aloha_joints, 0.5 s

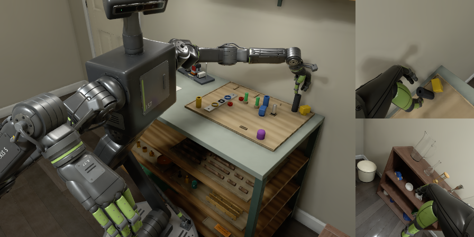R joints -34 75 79 119 90 -99 15, 316 -461 358, 0 0 -100, 100 0 0, 96, tips 15 -12 123, 21 106 124, 4 106 125, -13 107 122, -28 104 102. L joints 49 67 -37 56 42 -69 52, 482 704 134, 0 -1 -100, -41 -91 1, 44, tips 15 -17 124, 23 -76 125, 6 -76 125, -10 -41 66, -22 -39 60. Torso joints 441. Base. Camera 605 -694 801, -43 71 -55, 86 51 -1
[0.849, 1.165, -0.639, 0.981, 0.726, -1.200, 0.902, 0.46, 0.015, -0.017, 0.124, 0.023, -0.076, 0.125, 0.006, -0.076, 0.125, -0.010, -0.041, 0.066, -0.022, -0.039, 0.060, -0.598, 1.316, 1.381, 2.074, 1.562, -1.722, 0.256, 1.00, 0.015, -0.012, 0.123, 0.021, 0.106, 0.124, 0.004, 0.106, 0.125, -0.013, 0.107, 0.122, -0.028, 0.104, 0.102, 0.441, 0.000, 0.000, 0.000]

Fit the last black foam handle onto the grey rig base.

[0.780, 1.175, -0.634, 1.000, 0.735, -1.141, 0.939, 0.46, 0.015, -0.017, 0.124, 0.023, -0.076, 0.125, 0.006, -0.076, 0.125, -0.010, -0.041, 0.066, -0.021, -0.039, 0.060, -0.598, 1.317, 1.382, 2.075, 1.562, -1.722, 0.256, 1.00, 0.015, -0.012, 0.123, 0.021, 0.106, 0.124, 0.004, 0.106, 0.125, -0.013, 0.107, 0.122, -0.028, 0.104, 0.102, 0.441, 0.000, 0.000, 0.000]
